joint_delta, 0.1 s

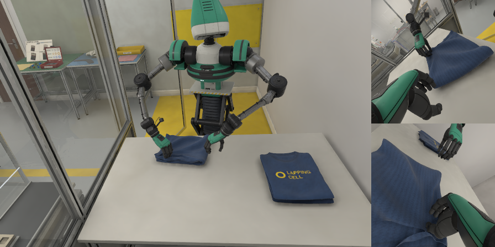R joints 56 45 -83 76 105 -42 -61, 482 -160 35, 0 1 -100, 29 96 1, 19, tips 16 30 125, 21 64 125, 4 64 125, -12 65 122, -28 67 110. L joints 60 50 -80 89 100 -49 -54, 463 136 104, 1 0 -100, -18 98 0, 42, tips 15 -18 124, 21 -75 125, 4 -75 126, -13 -76 122, -28 -77 109. Torso joints 372. Base. Camera 1531 414 977, -78 -32 -53, -33 94 -8

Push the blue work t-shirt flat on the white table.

R488526522487521490474502t499498499i500500500m500501500r500500500l500500500 L500500500500500500500501t500500500i500500500m500501500r500500500l500500500 B500500500
